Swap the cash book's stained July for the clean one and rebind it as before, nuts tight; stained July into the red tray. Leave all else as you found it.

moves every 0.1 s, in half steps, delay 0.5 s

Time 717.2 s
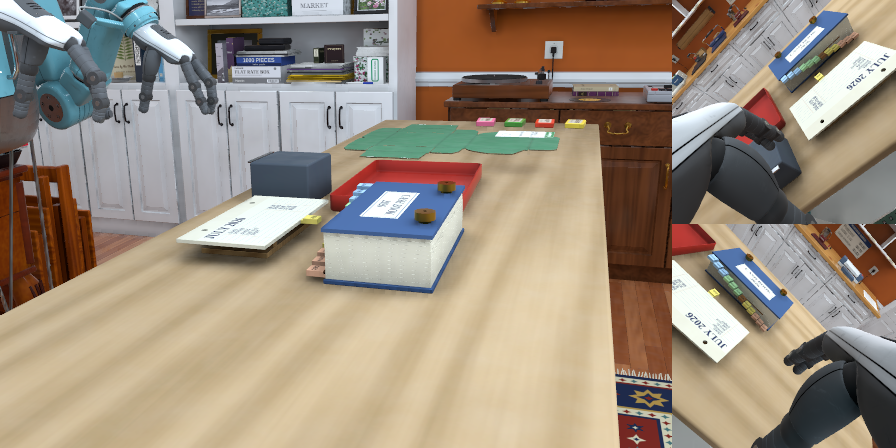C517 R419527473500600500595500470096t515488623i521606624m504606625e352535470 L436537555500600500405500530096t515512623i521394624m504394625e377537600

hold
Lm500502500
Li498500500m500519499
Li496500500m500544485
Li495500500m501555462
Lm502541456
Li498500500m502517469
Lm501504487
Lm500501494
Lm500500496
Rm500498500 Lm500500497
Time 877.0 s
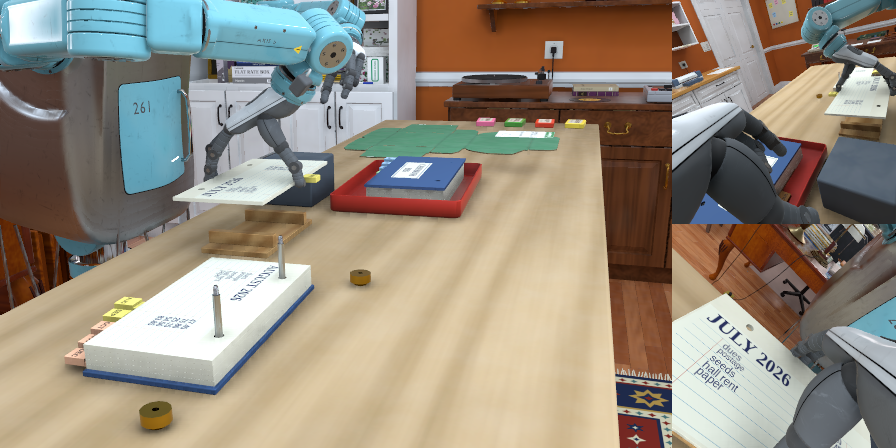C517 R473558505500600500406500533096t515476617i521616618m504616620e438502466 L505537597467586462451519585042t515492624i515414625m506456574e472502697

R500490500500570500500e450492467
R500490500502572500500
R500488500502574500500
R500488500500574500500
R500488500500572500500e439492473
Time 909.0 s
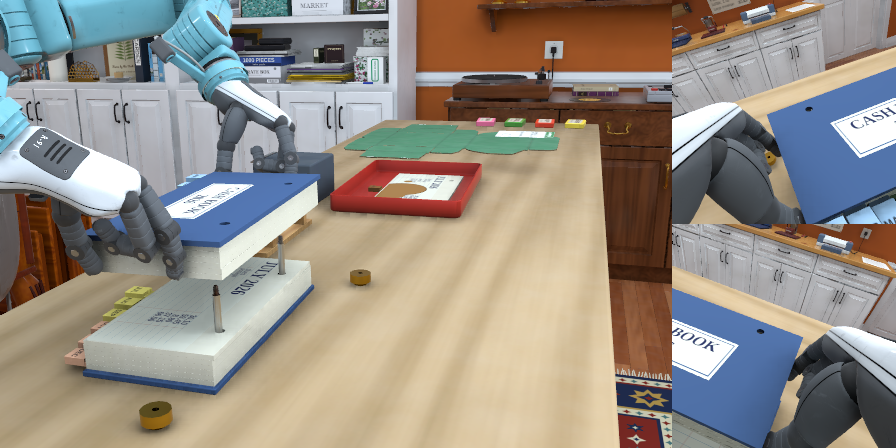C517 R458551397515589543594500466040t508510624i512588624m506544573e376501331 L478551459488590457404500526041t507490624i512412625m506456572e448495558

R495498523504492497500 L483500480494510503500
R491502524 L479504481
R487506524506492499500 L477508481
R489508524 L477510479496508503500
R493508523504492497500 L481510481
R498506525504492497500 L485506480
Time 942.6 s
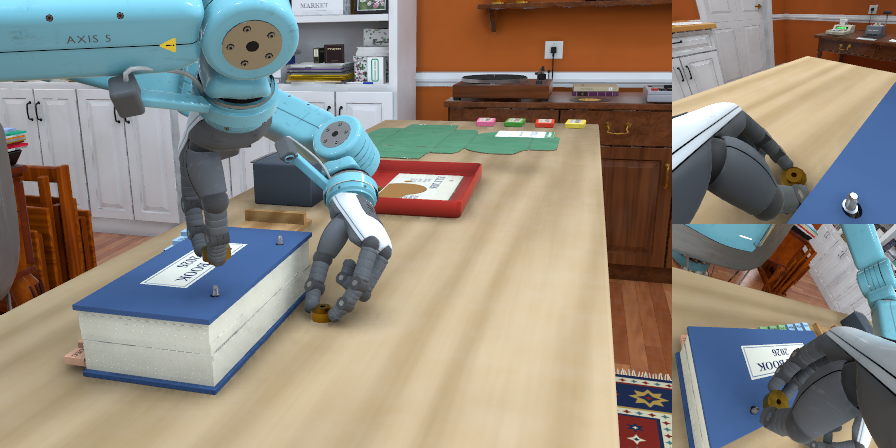C517 R474551404500600500467500594017t516531624i524562625m506564625e417503368 L498577431453577457434502575010t517471624i515436625m507456566e458527521

L500496500
L500492500
L500486500
L500484500
Rt499509498i499496499 L500486500
L500490500
hold
L500498500
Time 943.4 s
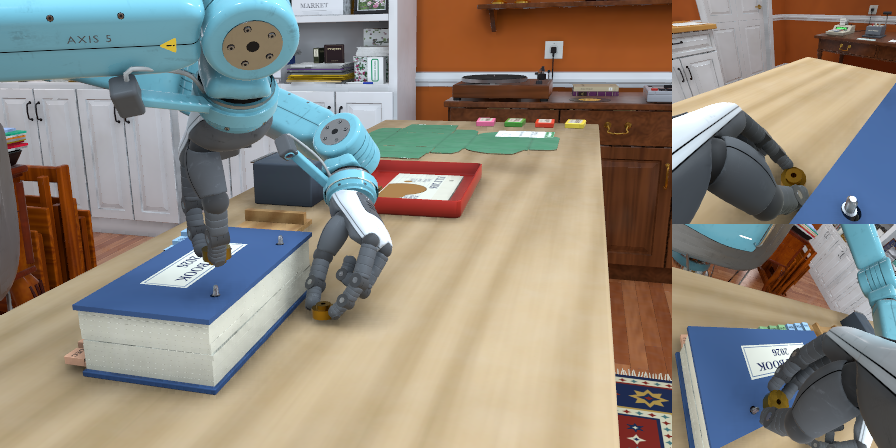C517 R474551404500600500467500594017t516531624i524562625m506564625e417503368 L498576431453577457434502575010t516471624i515436625m507456566e458526521

hold
hold
hold
L500490500500500498500
L500478500501500496500
L498462500505500493500
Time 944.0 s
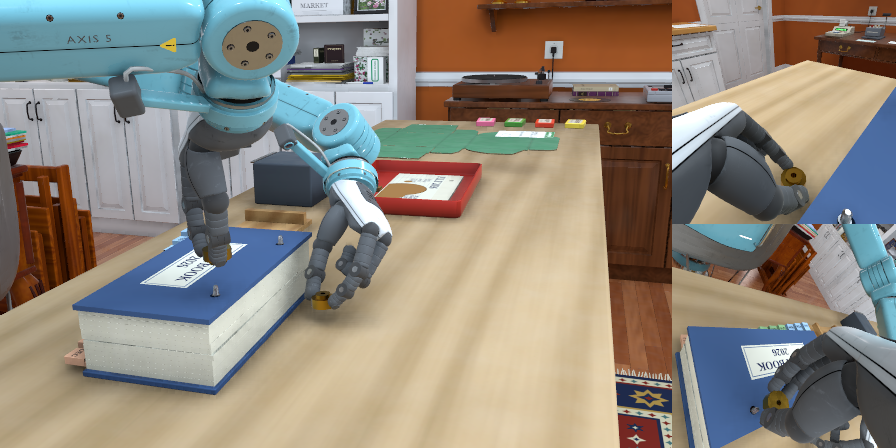C517 R474551404500600500467500594017t515530624i524561625m506564625e417503368 L498574431453577457434502575010t515471624i515436625m507456566e458525522

L498450498509498493500
L498440498509498491500e508442513
L498438498510500488500
L494442501512500486500
Rt500510497i500498499m500494498 L488450502514500484500
L479464505519502477500
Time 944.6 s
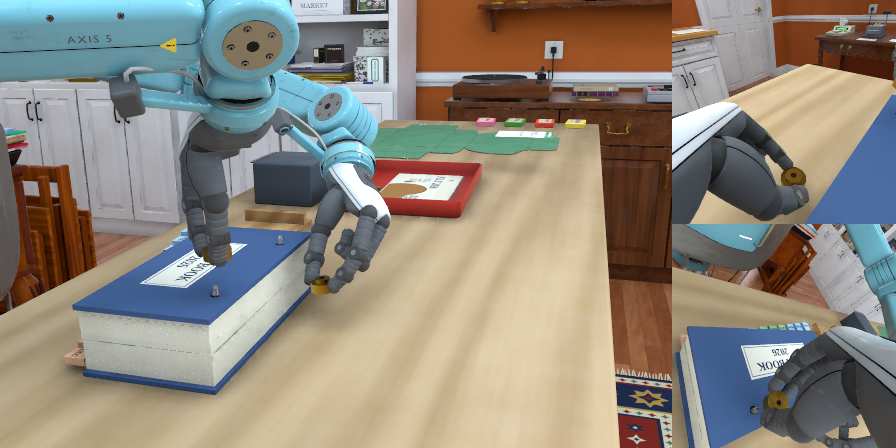C517 R474551404500600500467500594017t515530624i524561625m506564625e417503368 L498568431456580458434503575010t515471624i515436625m507456566e459521524

L467478509526504470500t502494499i501505499m500499500
L459488510529506465500t502493498i501506499m500499499e490416502
L455494511531506465500t501492498i501507498m500499498e487416492
L453498513531506463500t500491498i501509498e486430488
L453498513531506463500t500491497i501510497e487444482
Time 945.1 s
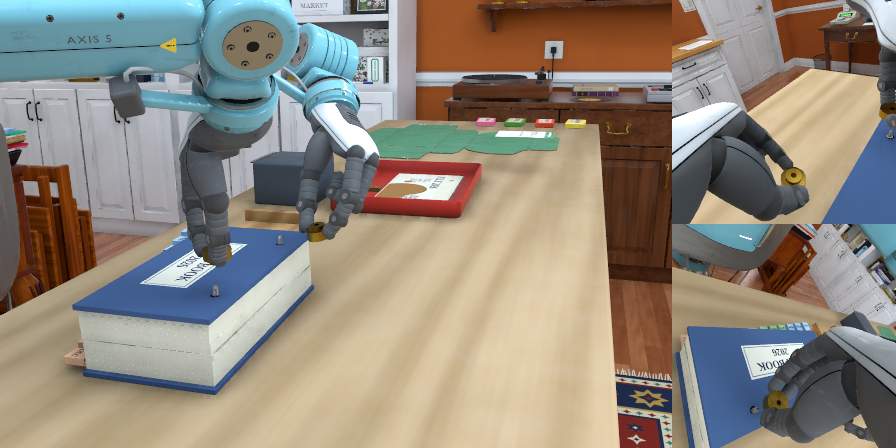C517 R474551404500600500467500594017t515530624i524561625m506564625e417503368 L497554431468589468433503575010t515471624i515436625m507456566e460506527

L453500513530506461500t501490497i502511497m500500499e486448476
L453500513529506461500t501489497
L453500513529506461500
L455500513529506461500i501511497
L457502511528506459500
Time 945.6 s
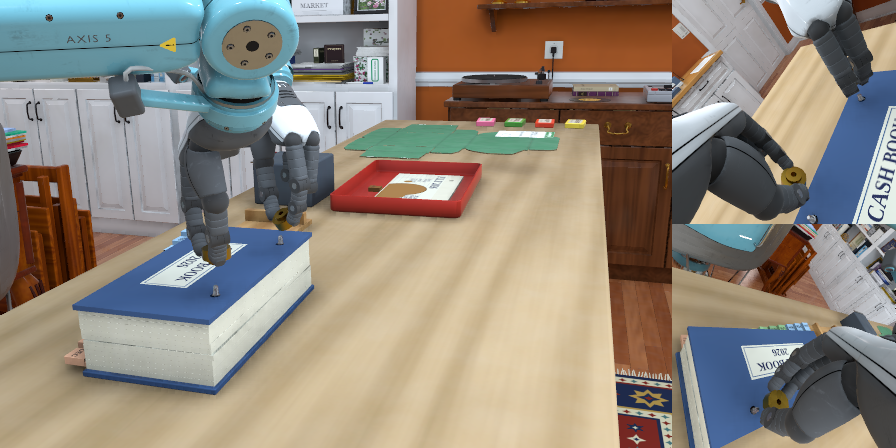C517 R474551404500600500467500594017t515531624i524561625m507564625e417503368 L487552435499600495439503579010t516470624i515436625m507455564e457486526

L459506510527506462500
L469512509525504464500e497506440
L481518505523502466500e505530443
L490524502520502471500t500491498i501509498e508542448
L494524499516500475500t500495499i501506499e510546456
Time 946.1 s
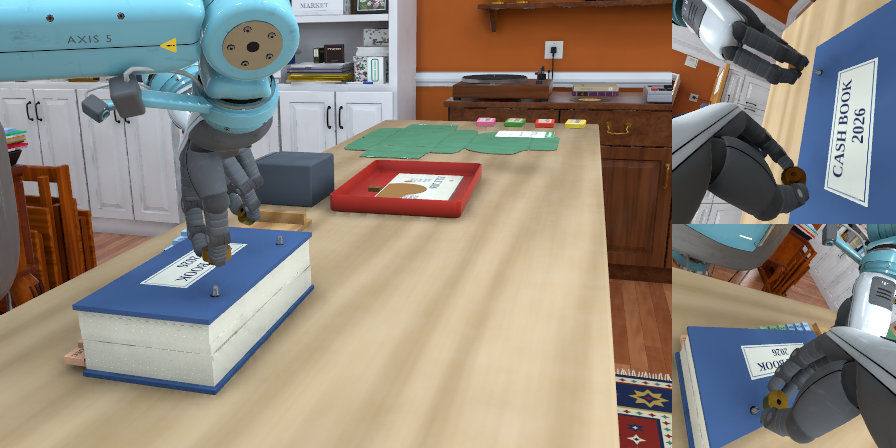C517 R474551404500600500467500594017t515531624i524561625m507564625e417503368 L476551440535592520444503583009t516470624i515436625m507455563e454475518

L496520499511500482500t500496499i501505499m500500501e505540467
L498516498506500489500m500500502e505532481
L500510500503500493500e505522493
L500506500m500500502e506522501
L500502500
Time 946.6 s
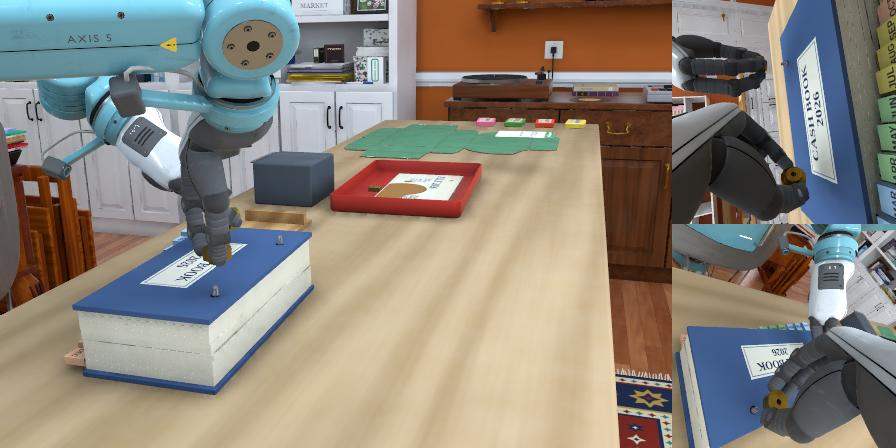C517 R474550404500600500467500594017t515531624i524561625m507564625e417503368 L471555442562571535448503585010t516470624i515436625m507455563e454478502

hold
L500500500
hold
hold
L500502500e502508502
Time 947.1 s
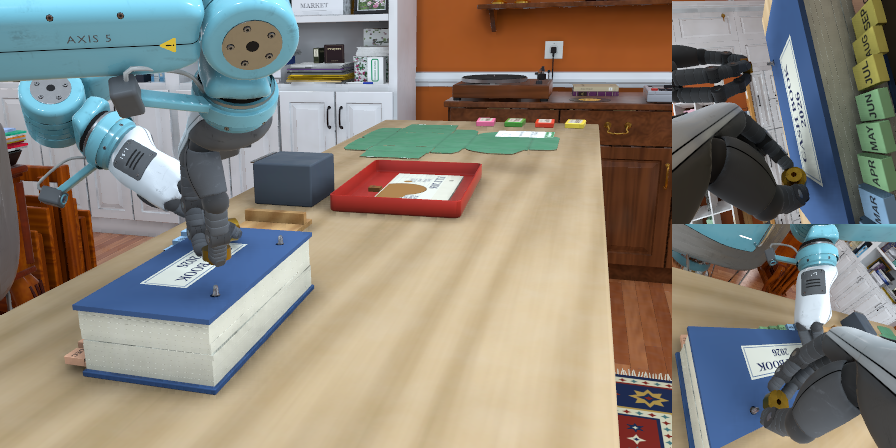C517 R474551404500600500467500594017t515531624i524561625m507564625e417503368 L471558442567564538448503585010t516471624i515436626m507455565e456486498

Rt501510497i499497499 Le505516505
L500502500
L500502500e505514507
Le505516507
hold
hold
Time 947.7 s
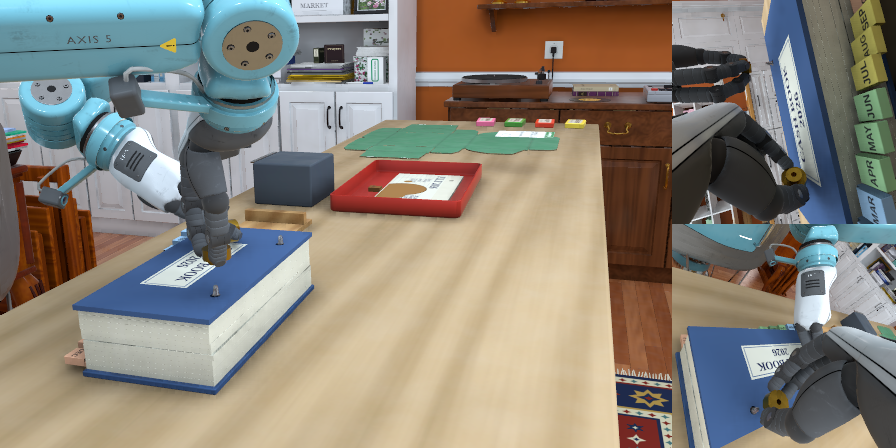C517 R474551404500600500467500594017t515531624i524561625m507564625e417503368 L471558442567564538448503585010t516471624i515436626m507455566e456487498

hold
hold
L500502500
hold
hold
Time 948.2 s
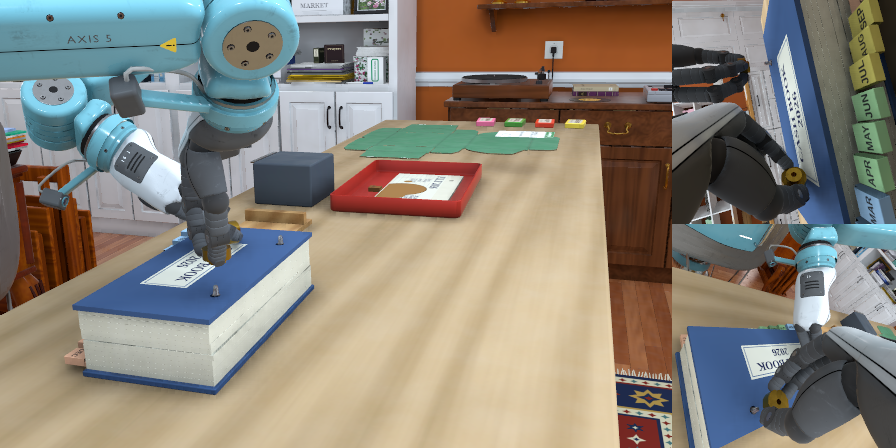C517 R474551404500600500467500594017t516531624i524561625m507564625e417503368 L471558442567564538448503585010t516471624i515436626m507455566e457491500

hold
L500502500
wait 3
Lt500498500i500503500
Lt501500500i500501500
Lt500501500i500499500
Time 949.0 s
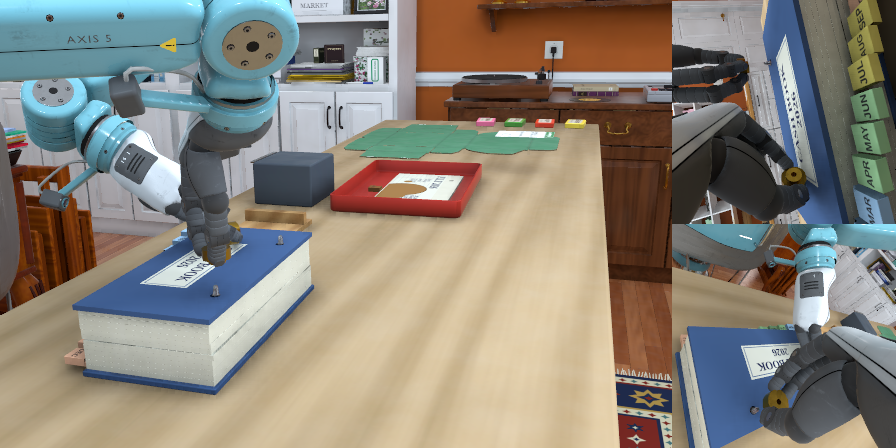C517 R474551404500600500467500594017t516531624i524561625m507564625e417503368 L471559442567564538448503585010t516471624i515436626m507455566e457491500

L500500500t500502500i500498500
Lt500502500i500498500
Lt500503500i500497500
Lt500508500i500492499m500501503
Lt499508500i500492499m500502504
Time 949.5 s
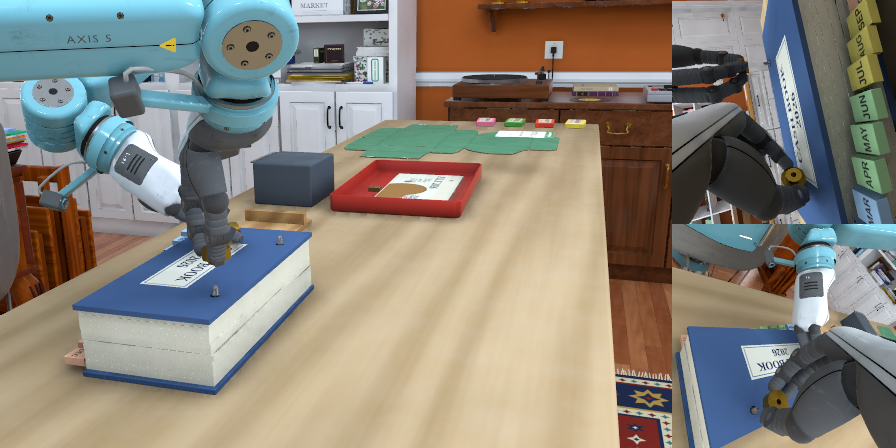C517 R474551404500600500467500594017t516531624i524561625m507564625e417503368 L471559442567564538448503585011t516472624i515435626m507455566e457491500

Li500494500m499500506
Lm499500505
Lm500500504
Lm500500502
hold
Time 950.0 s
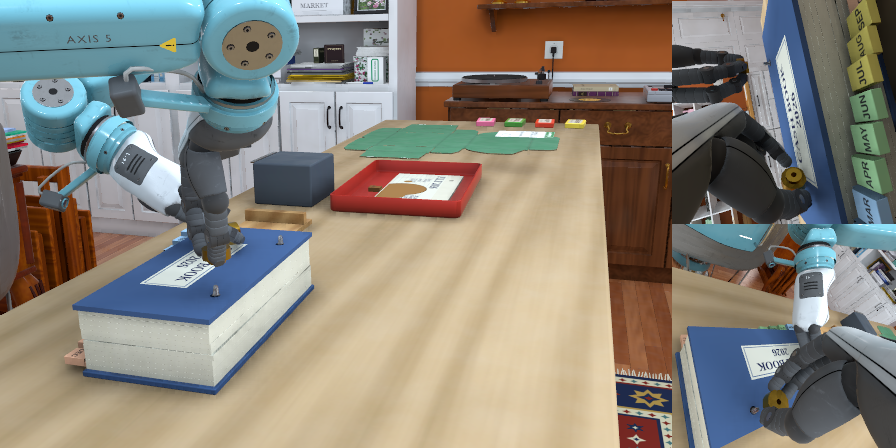C517 R474551404500600500467500594017t516531624i524561625m507564625e417503368 L471559442567564538448503585020t516478624i515429625m507456567e457491500

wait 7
Rt499509497
hold
hold
L500498500497500507500
L502498502492500513500
L504496501485500522500
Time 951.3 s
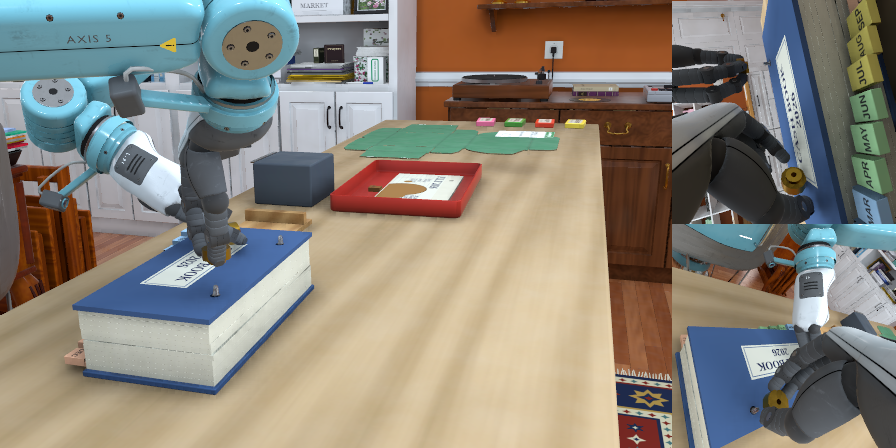C517 R474551404500600500467500594017t516531624i524561625m507564625e417503368 L471559442567564538448503585026t515482624i515424626m506457574e457491500

L505496503480500529500
L505494503477500534500
L507494505477500538500
L507494505475500538500e501504573
L507496505475500538500
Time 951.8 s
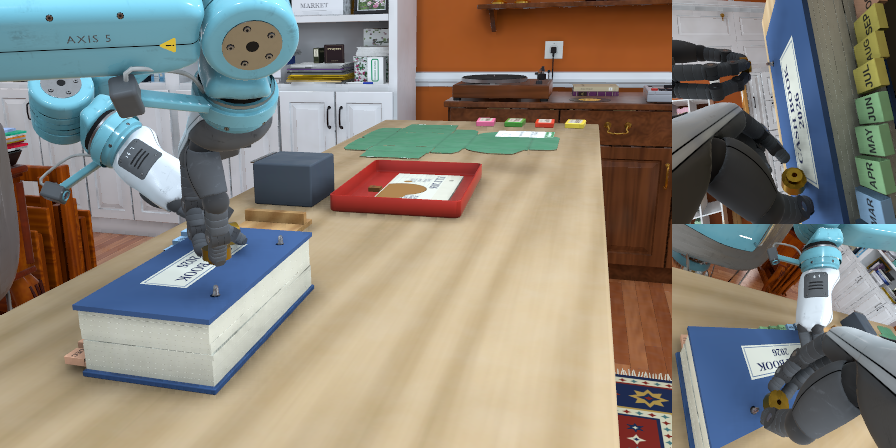C517 R474551404500600500467500594017t515531624i524561625m507564625e417503368 L471559442562570536448503585026t515482624i515424626m506457574e458491502

L509496505475500538500
L509498505475500538500
L509500507475500538500
L509500507475500538500
L509500507475500538500
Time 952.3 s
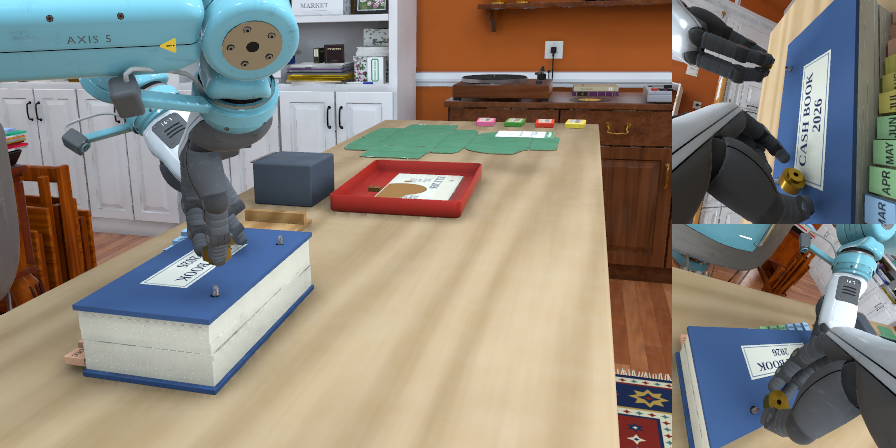C517 R474551404500600500467500594017t515531624i524561625m507564625e417503368 L471558442535592518447504584026t515482624i515424626m506457574e459492520

L509500507475500538500
L509502505475500538500
L509502505475500538500
L509504505475500538500
L507504505475500538500
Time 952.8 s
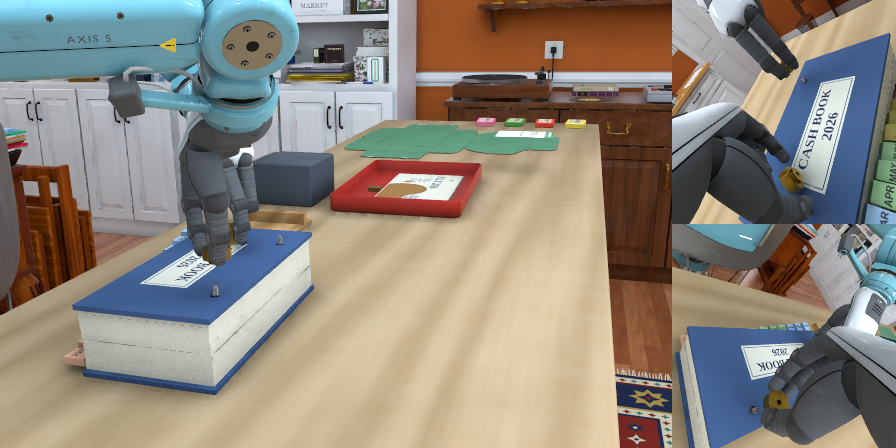C517 R474550404501600500467500594017t515531624i524561625m507564625e417503368 L472558443500600496445503584026t515482624i515424626m506457574e458497536

L505504503477500536500
L505504503479500534500
L502504502484500527500
L502504502489500518500
hold
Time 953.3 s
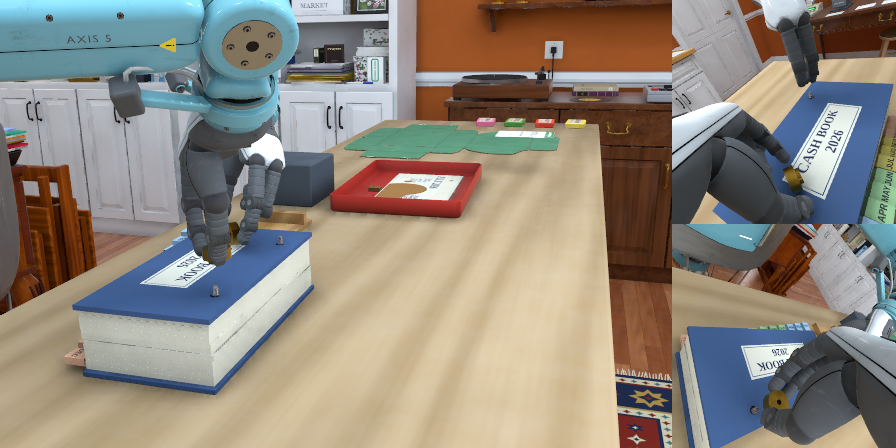C517 R474551404501600500467500594017t515531624i524561625m507564625e417503368 L473558443466590474444503583026t515482624i515424626m506457574e455505545

L500500500498500502500
hold
hold
Li500502500
Lt500496500i500505499
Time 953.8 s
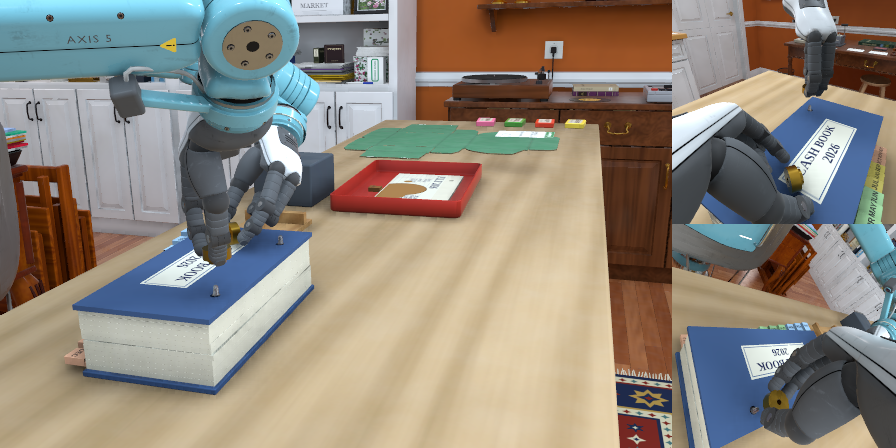C517 R474551404500600500467500594017t515531624i524561625m507564625e417503368 L473559444446575461444502583026t515482624i515424626m506457574e454517546

Lt500498500i500503500
Li500502500
Lt500495499i500506499m500500499
Lt500499500i500501500m500500501
Lt500495499i500505499m500500499
L502500502t500501501i500498501m500500501
Lt500497500i500504500
Lt500492501i500509501
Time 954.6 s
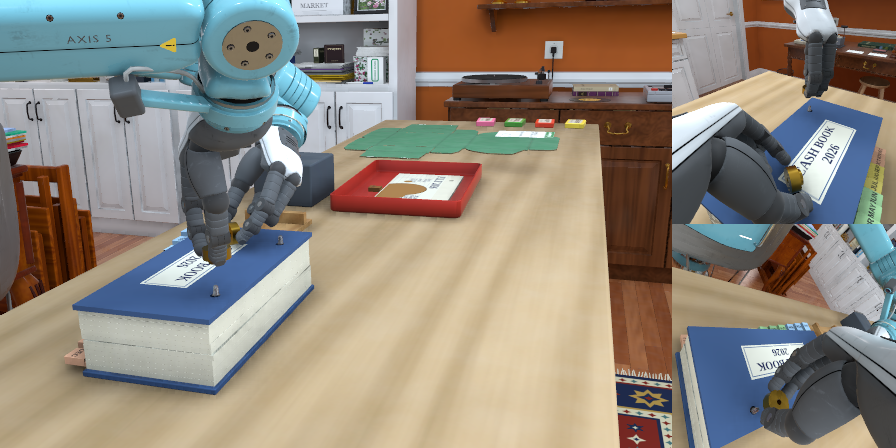C517 R474551404500600500467500594017t515531624i524561625m507564625e417503368 L473559444446575461444502583023t515479624i515427625m506457574e454517546

Lt500498500i500502500
Lt500493499i500506498m500500498
Lt500489497i501510496m500500497
Lt501488497i502512497m500500497
Rt501510497 Lm500500497
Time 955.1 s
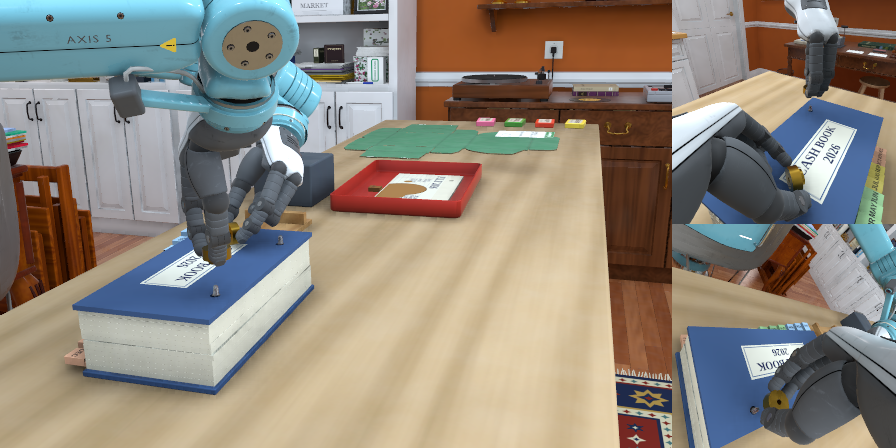C517 R474551404500600500467500594017t515531624i524561625m507564625e417503368 L474559444446575461444502583016t515476624i516432625m506457574e454517546

Li501510497m500500497
Lm500500497
Lm500500497
hold
Lm500500497
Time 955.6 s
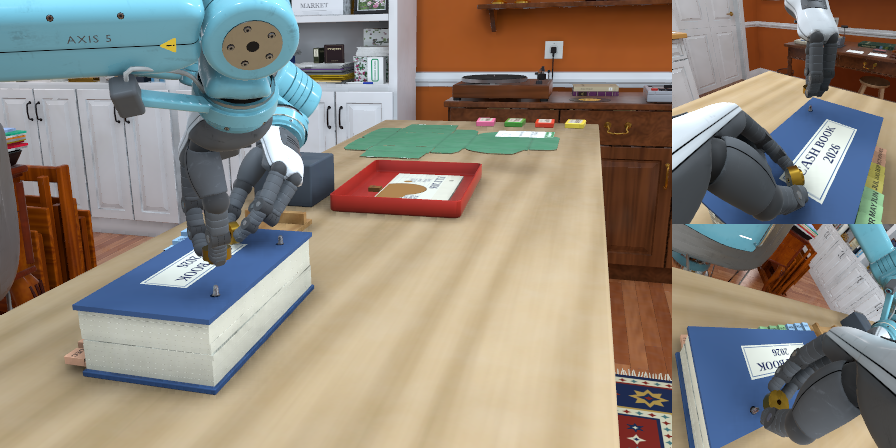C517 R474551404500600500467500594017t515531624i524561625m507564625e417503368 L474559444446575461444502583009t515471624i516437625m506457571e454517546

hold
Lm500500497
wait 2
L500496500502500498500m500499499
L498492498505500493500
L498488498510500484500e504464501
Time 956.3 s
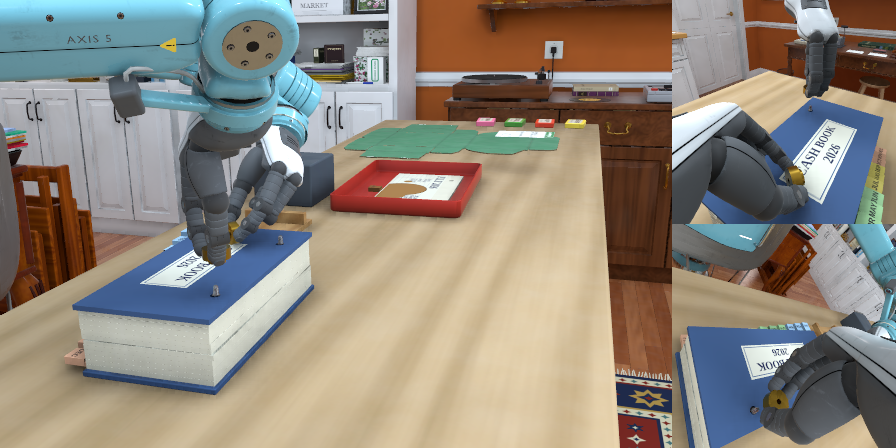C517 R474551404500600500467500594017t516531624i524561625m507564625e417503368 L474559444446575461444502583009t515471624i515437625m506456565e454517546

L498484498515500478500
L495486497518500471500
L493490495523500464500
L491492495524500460500
L491494495526500460500
Rt500509498m499493497 L493496495526500460500
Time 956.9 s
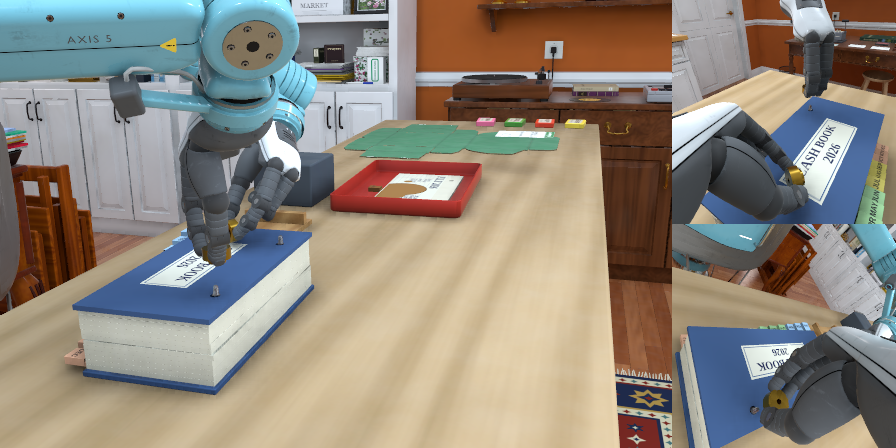C517 R474551404500600500467500594017t516531624i524561625m507564625e417503368 L473557444450579464444502583010t515471624i515437625m506455563e454513546

L493496495526500460500
L493498495526500460500
L493500495526500460500
L493502495526500460500e506468448
L493502495526500460500
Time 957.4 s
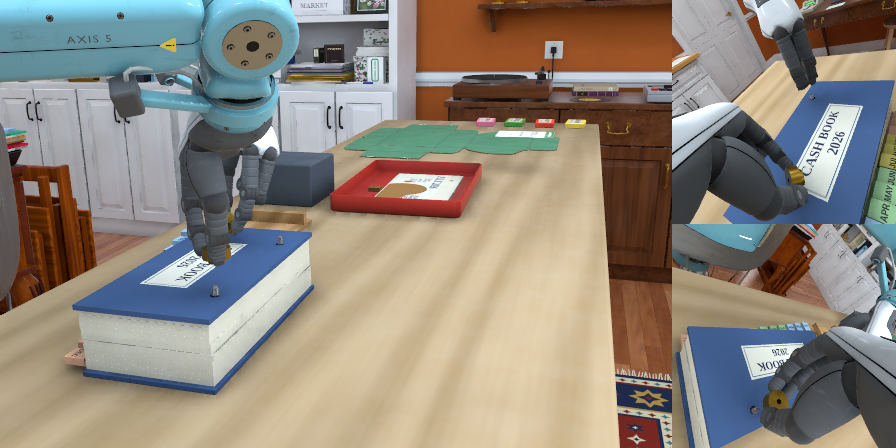C517 R474550404500600500467500594017t516531624i524561625m507564625e417503368 L473556443479596483445503583010t515471624i515437625m506455563e456499543

L493506495526500460500
L493508495526500460500
L493508495526500460500
L491508497526500460500
L493508497525500462500
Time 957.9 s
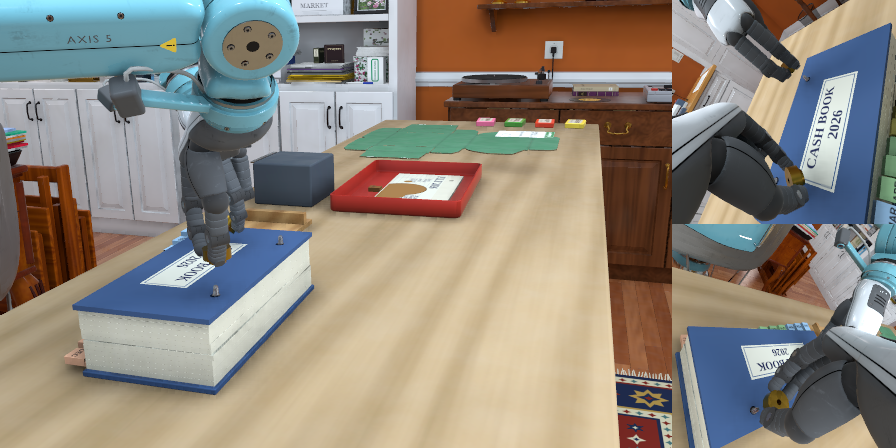C517 R474550404500600500467500594017t516530624i524561625m506564625e417503368 L472556443516598507446503584010t515471624i515437625m506455563e458491532

L495510497522500468500
L497510496515500478500e500520462
Rt499510497 L498508498508500487500e503526481
L498508500
L500506500
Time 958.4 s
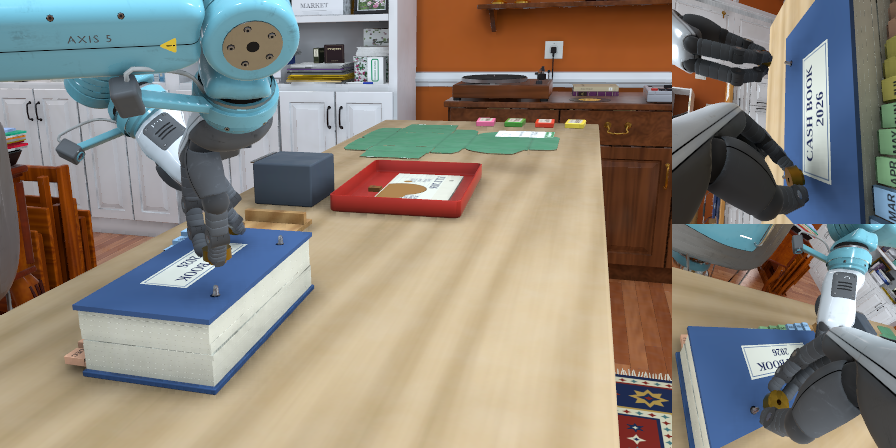C517 R474551404500600500467500594017t516530624i524561625m506564625e417503368 L472557443551581529447503585010t515471624i515437625m506455563e458487513

hold
hold
hold
hold
L500502500
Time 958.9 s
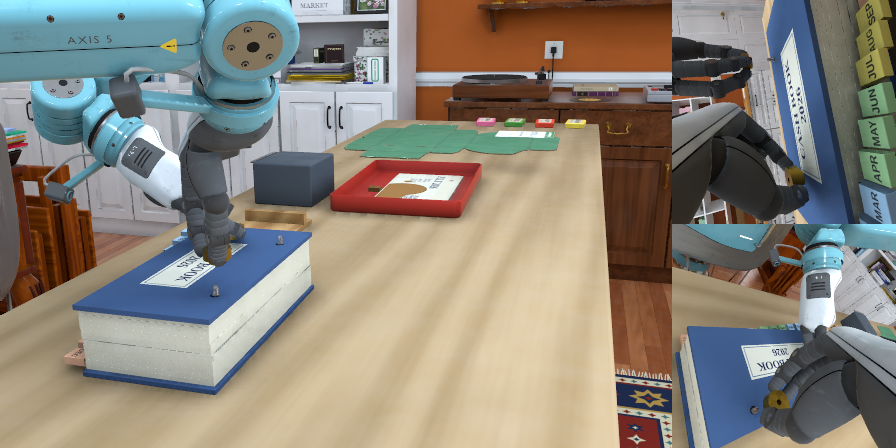C517 R474551404500600500467500594017t515531624i524561625m506564625e417503368 L472558443565567537448503585010t515471624i515437625m506455563e458491503

hold
L500504500
hold
L500502500
hold
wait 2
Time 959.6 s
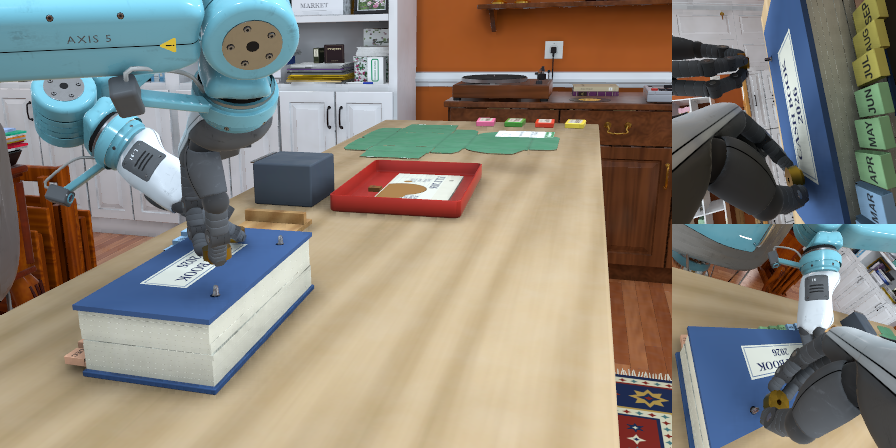C517 R474551404500600500467500594017t515531624i524561625m506564625e417503368 L472559443564567537448503585010t515471624i515437625m506455563e458492503

hold
L500502500
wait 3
Lt500494499i501505499
Lt500501500i500501500
Li500499500
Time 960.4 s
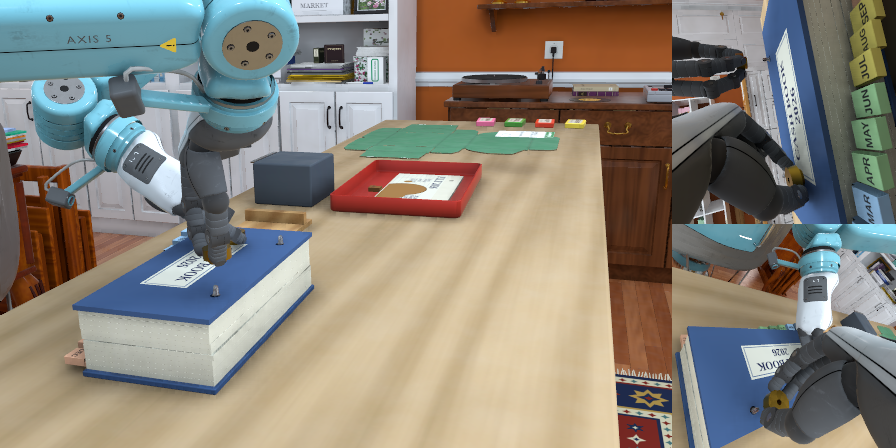C517 R474551404500600500467500594017t515531624i524561625m506564625e417503368 L472560443565567537448503585010t515471624i515437625m506455563e458492502

Lt500502500i500499500
Lt500502500i500498500
Lt500503500i500497500
Lt501508500i500491500m500500503
Rt498509498m501494498 Lt500508500i500491500m500500506
Li500493500m500500506
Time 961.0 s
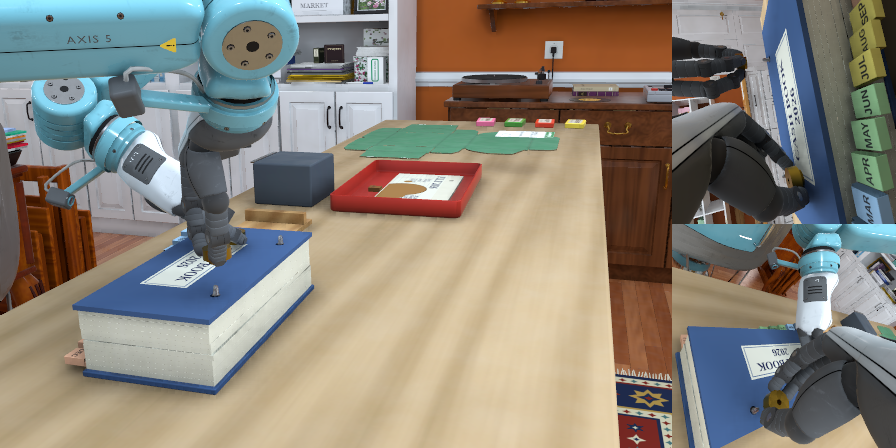C517 R474551404500600500467500594017t515531624i524561625m506564625e417503368 L472560443565567537448503585012t515473624i515435625m506455563e458492502

Lt500503500m500500506
Li500498500m500501505
Lm500501504
Rt501510497i500498500
hold
Lm500500501
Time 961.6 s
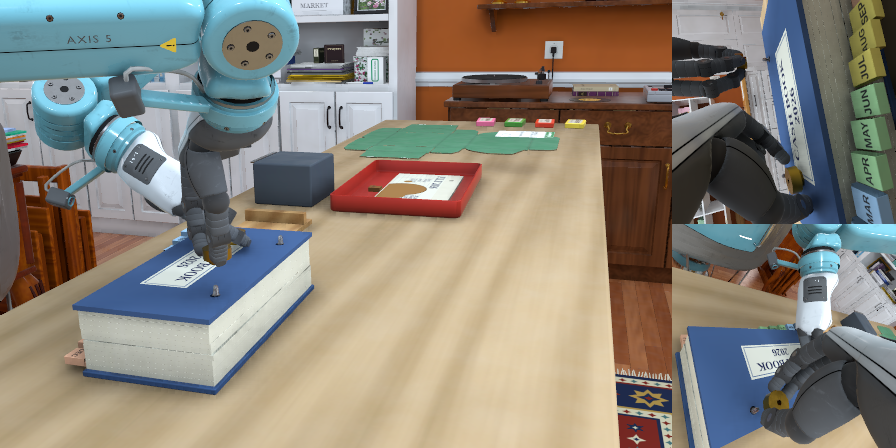C517 R474551404500600500467500594017t514530624i524561625m507564625e417503368 L472560443565567537448503585026t515481624i515426625m506456568e458492502

hold
hold
hold
L500492500499500504500
L500480502495500509500
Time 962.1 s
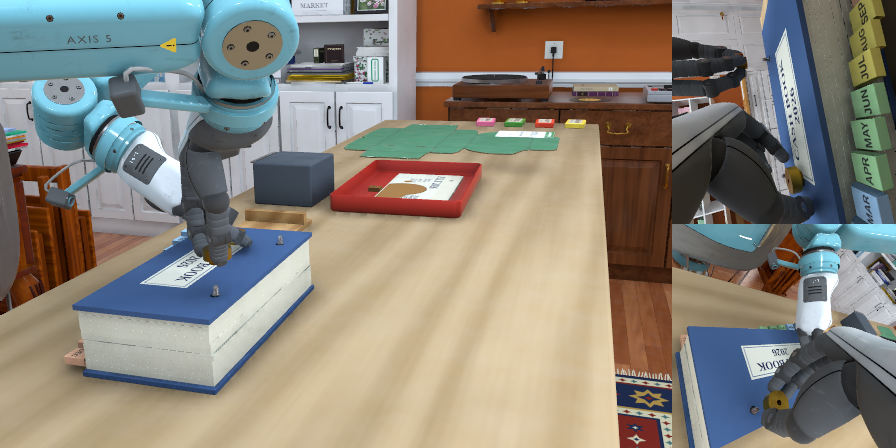C517 R474551404500600500467500594017t514531624i524561625m507564625e417503368 L472560443565567537448503585027t515482624i515424625m506457574e458492502

L500472502492498513500
L502468502490496516500
L504470499487486518500t500506500i500494500
L506478499485468520500t500512500i500489500
L506488499483454521500t500512500i500488500e501502492
L506492499481448519500e500506484
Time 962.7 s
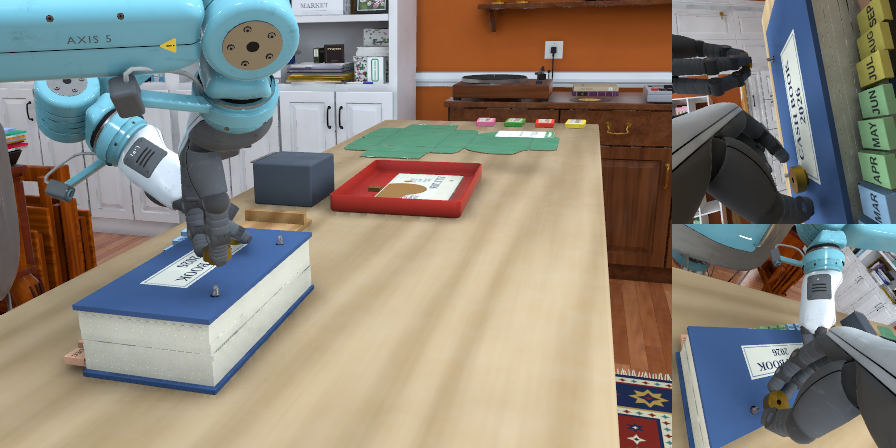C517 R474551404500600500467500594017t515531624i524561625m507564625e417503368 L472558443562569536448503585027t515482624i515424625m506457574e458491505

L506490501478446517500i500497500e500510486
Rt502510497m499493497 L506492501476444516500e500512488
L504494501474444514500
L505492503474444512500
L505494505473444508500
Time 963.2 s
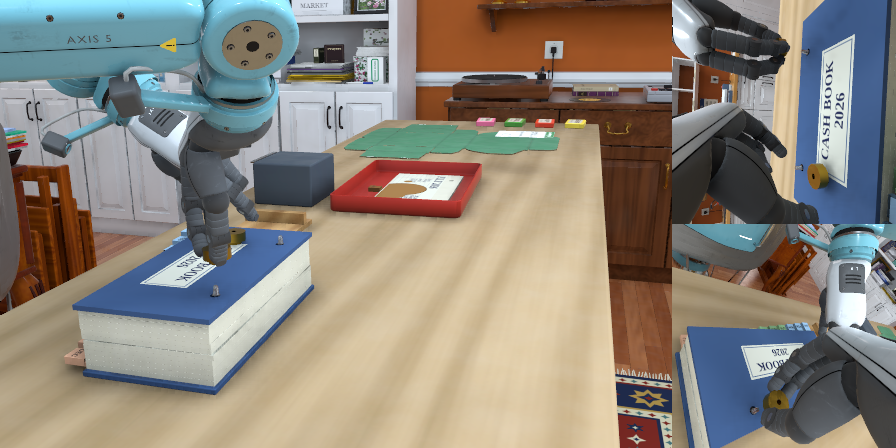C517 R474551404500600500467500594017t515531624i524561625m507564625e417503368 L472552443541583537430503572042t515492624i515414625m506457574e458489508

L505494503472446504500e497488496
L503494504472446502500
L501492504472446500500e495480497
L501494506473450498500e493472497
Rt499509498i499497499 L501494504479462495500e494472499
